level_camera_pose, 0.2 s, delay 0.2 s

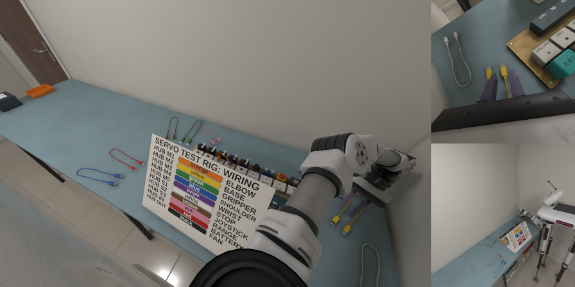R 465 591 254, -57 71 -40, -59 -1 81, 26. Base. Camera 644, 0 71 71, 100 0 0
R616648314443571460441499581026 B500500500

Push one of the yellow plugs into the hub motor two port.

R614651312
